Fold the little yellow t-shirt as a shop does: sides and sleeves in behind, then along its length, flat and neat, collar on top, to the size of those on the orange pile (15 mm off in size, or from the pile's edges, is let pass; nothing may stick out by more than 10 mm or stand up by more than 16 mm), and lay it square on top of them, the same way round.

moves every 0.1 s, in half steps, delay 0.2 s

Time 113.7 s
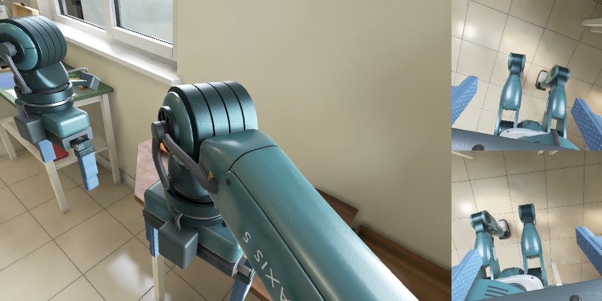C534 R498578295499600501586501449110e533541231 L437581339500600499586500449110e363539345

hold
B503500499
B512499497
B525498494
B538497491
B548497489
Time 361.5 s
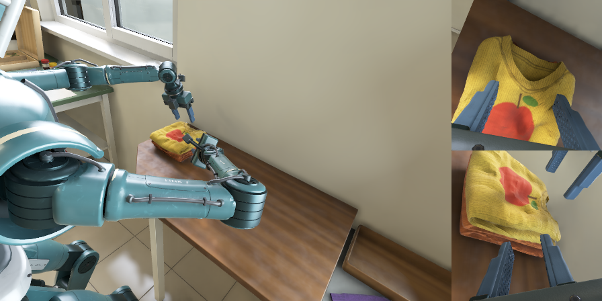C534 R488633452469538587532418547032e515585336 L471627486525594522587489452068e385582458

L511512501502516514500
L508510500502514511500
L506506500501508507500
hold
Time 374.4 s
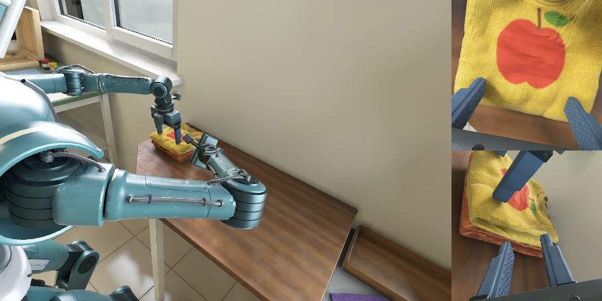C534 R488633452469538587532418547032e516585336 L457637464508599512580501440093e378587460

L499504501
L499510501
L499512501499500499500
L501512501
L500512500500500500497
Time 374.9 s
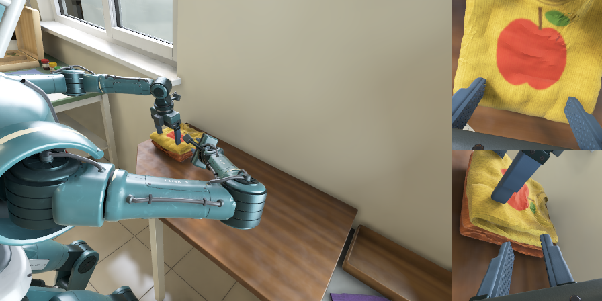C534 R488633452469538587532418547032e516585336 L457639464508599511580500440093e378588460

L500514500500500500509
L500512500
L500512500e499498501
L500512500
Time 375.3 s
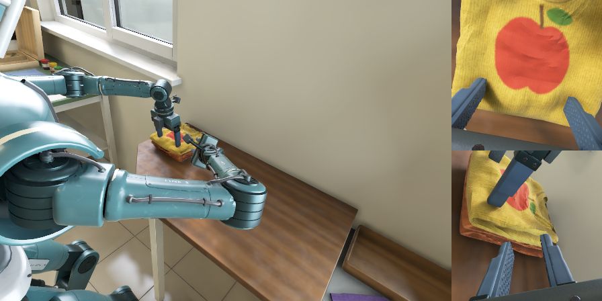C534 R488633452469538587532418547032e516585336 L457641464509599511580500440092e378589460

L500512500
L500512500
L500512500
hold
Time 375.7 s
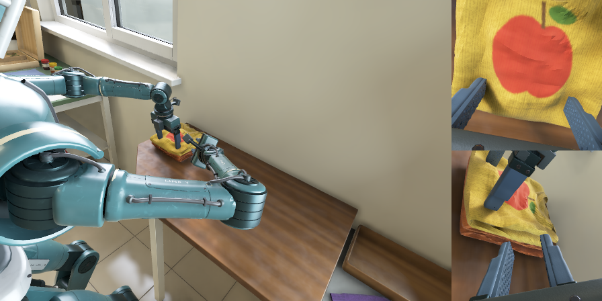C534 R488633452469538587532418547032e516585336 L457643464509599511580500440092e378589460

hold
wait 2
L500502500500500500506
L501502499501500501511
hold
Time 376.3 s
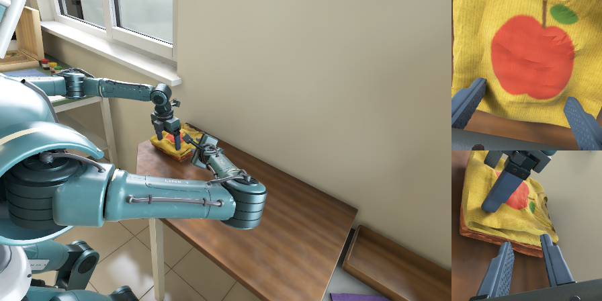C534 R488633452469538587532418547032e516585336 L457644464509599511580500440092e378590460

hold
hold
L500500503500500500506
hold
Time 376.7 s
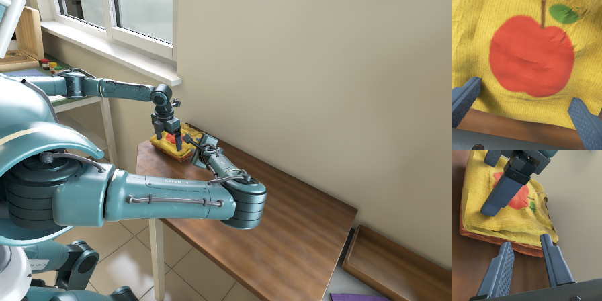C534 R488633452469538587532418547032e516585336 L457644464508599512580500440102e378590460

L500498500
L500488500
L500474500
L499464499
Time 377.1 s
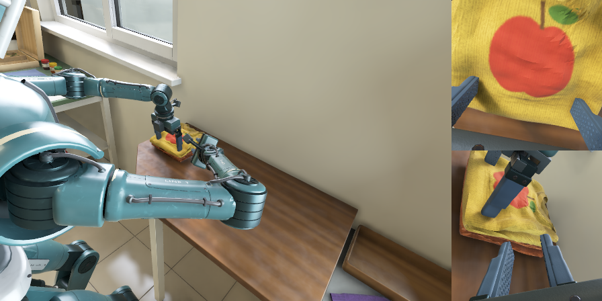C534 R488633452469538587532418547032e516585336 L457643464508599512580501440108e378589460

L499460496
L496460493
L491462487
L483470478
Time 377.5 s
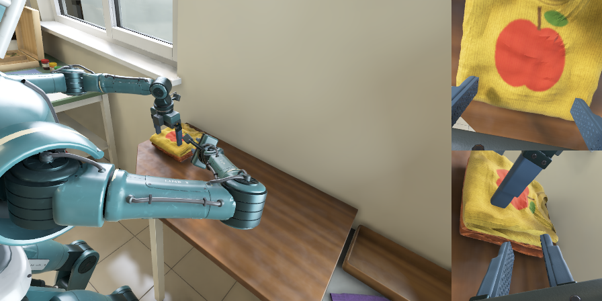C534 R488633452469538587532418547032e516585336 L457635463508599512580501440108e378586461

L478478472
L476486467
L478494469
L487500479
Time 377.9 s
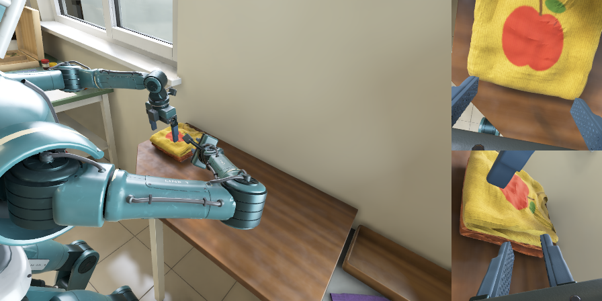C534 R488633452469538587532418547032e516585336 L452630458508599512580501440108e375585462

hold
hold
hold
hold
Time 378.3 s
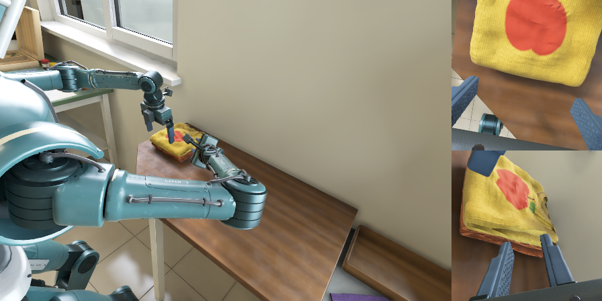C534 R488633452469538587532418547032e516585336 L451630456508599512580501440108e374585462

R508498491500500500503 L496490501497502500500
R515496481500500500508 L493480501496502501500
R521494473500502500500 L490470501494500503500e494480505
R523492469500502500514 L490468501494500503500
R529490463500502500500 L486464502496500504500
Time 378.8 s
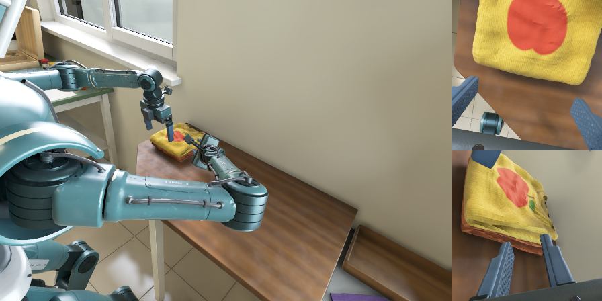C534 R490633450469538587532418547032e516584332 L450628456508599510580500440108e373583463

R530490462500502500510 L486460502496500504500
R532490461500504500500 L486458502496500504500
R531490459500504500505 L486458502496500504500
R529490463 L486462502496500504500
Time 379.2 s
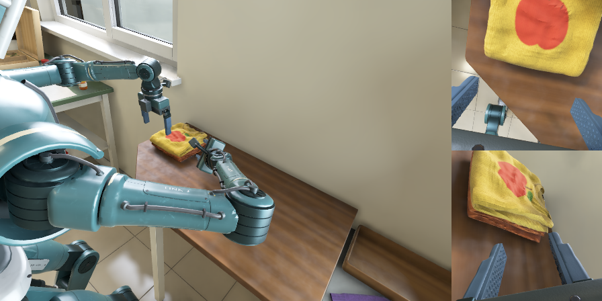C534 R496631442471538588533418547052e518583323 L447620456505600506580500440108e372579464

R527492468500502500503 L487466501e493474504
R523494472 L490470501496500501500e493468504
R517494477 L492476500496500501500e493468504
R509496486 L494486500
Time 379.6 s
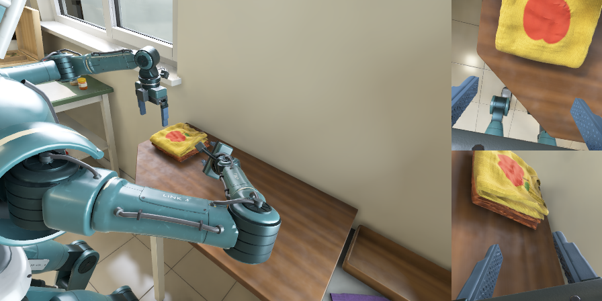C534 R502629434473538588534418546060e518581315 L444612457503600504580500440108e371574465

R503500495
hold
hold
hold
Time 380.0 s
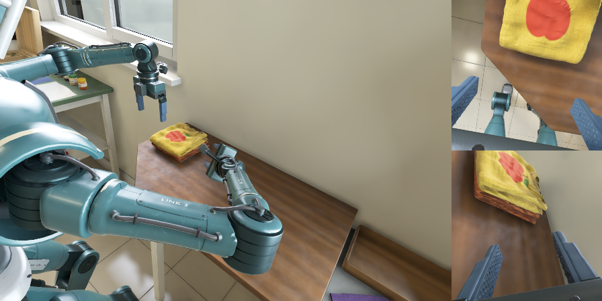C534 R503628432473538588534418546060e517581313 L443609456502600502580499440108e370572465

hold
R501502501 L501502501
hold
hold
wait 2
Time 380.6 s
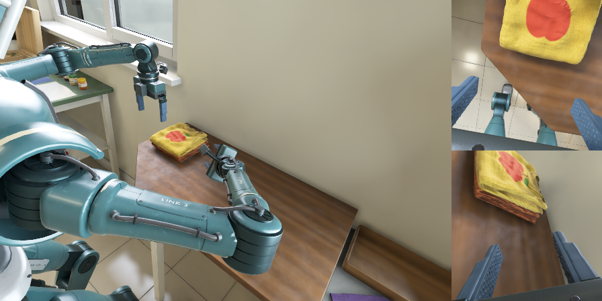C534 R503629432473538588534418546060e517581313 L443610457502600502580499440108e370572465

hold
hold
hold
hold
